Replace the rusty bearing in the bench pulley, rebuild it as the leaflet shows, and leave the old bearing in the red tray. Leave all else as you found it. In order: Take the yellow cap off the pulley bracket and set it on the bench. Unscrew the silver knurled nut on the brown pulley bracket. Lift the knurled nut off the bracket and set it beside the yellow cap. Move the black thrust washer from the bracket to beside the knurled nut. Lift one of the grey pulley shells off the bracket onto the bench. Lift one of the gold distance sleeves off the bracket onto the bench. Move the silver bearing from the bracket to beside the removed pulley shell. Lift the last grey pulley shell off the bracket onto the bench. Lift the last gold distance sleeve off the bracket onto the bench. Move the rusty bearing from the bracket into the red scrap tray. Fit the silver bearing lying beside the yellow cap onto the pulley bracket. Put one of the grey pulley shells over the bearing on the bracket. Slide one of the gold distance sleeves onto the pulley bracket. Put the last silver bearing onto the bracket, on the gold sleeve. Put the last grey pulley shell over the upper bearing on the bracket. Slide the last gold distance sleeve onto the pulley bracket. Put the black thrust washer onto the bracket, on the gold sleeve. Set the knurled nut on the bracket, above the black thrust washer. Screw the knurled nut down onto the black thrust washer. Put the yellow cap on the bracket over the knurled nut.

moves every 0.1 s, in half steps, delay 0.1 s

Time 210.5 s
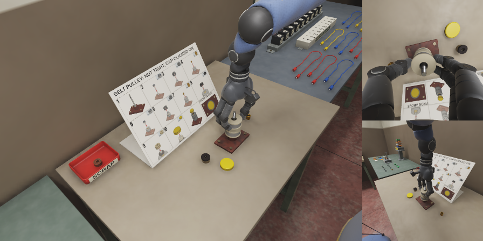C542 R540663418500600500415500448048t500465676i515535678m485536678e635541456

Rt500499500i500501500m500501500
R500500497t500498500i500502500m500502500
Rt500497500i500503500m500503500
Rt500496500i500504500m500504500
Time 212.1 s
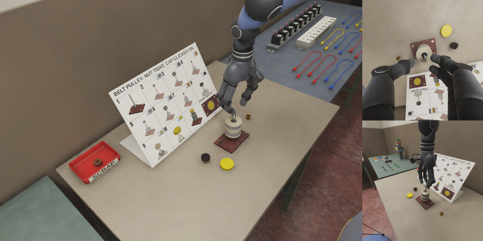C542 R541644420500600500415500448031t500473676i515526678m485526678e642535452

R554500572t500502500i500498500m500498500e571534516
R557520578t500508498i500493498m500493498e570544520
R556542576t500504500i500495500m500495500e561554523
R546562566t500504499i500496499m500497499e548558526
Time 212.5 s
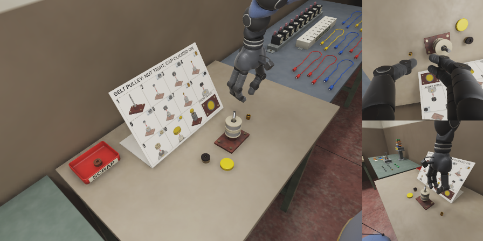C542 R552646436499600499415499448024t500477676i515523677m485523677e657540454

R538580551t500499501i500501501m500501501e533560527
R528588537i500500501m500500501e520556525
R517584522
R508568509
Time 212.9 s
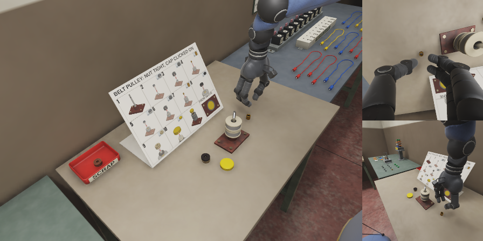C542 R559663446500600499415499448023t500477676i515522678m485522678e664552459

R503542500
R503522497
R500508497
R500504497
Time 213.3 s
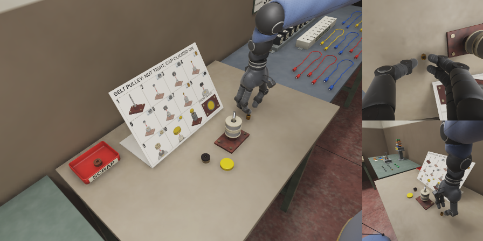C542 R560672447500600500415500448023t500477676i515522678m485522678e664557462

hold
hold
hold
R500512497
R500526497e497510506
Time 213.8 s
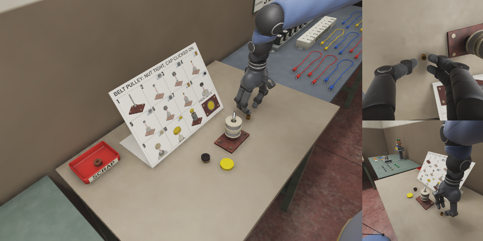C542 R560672447500600500415500448023t500477676i515522678m485522678e664558462

R500538497
R500538497
R502530496
R500516497t500504500i500496500m500496500
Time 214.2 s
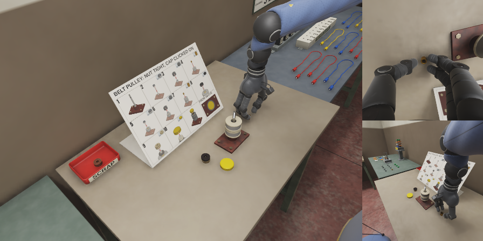C542 R560680447500600500415500448023t500477676i515522678m485522678e662560464

R500506497t500502499i500497499m500497499
R500502497t500505498i500495498m500495498
Rt500501500i500498500m500499500
Rt500503500i500497500m500497500
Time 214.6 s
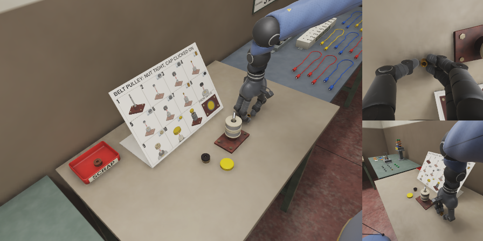C542 R560683447500600500415500448016t500480676i515519678m485519678e661562465

Rt500502501i500497501m500497501
Rt500503501i500496500m500496500
Rt500503501i500495500m500496500
Rt500504500i500495500m500495500
